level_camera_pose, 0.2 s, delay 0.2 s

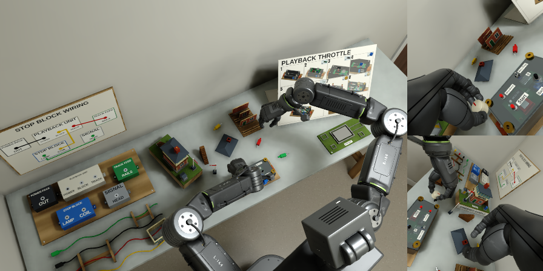R 252 1173 697, -1 100 0, -98 -1 -18, 9, tips 13 24 104, 13 55 105, 6 37 62, -8 34 55, -18 33 50. L 154 1281 553, 0 100 0, 30 0 -95, 15, tips 12 -24 104, 20 -51 105, 5 -52 105, -8 -36 47, -18 -35 43. Base. Camera 2256, 2 87 49, 100 -2 0
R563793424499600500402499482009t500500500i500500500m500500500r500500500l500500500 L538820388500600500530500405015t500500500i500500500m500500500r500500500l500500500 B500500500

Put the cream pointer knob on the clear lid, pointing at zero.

Rt499500500 L562822397500600500519500402000t501490497i499505499m500505498r499500500
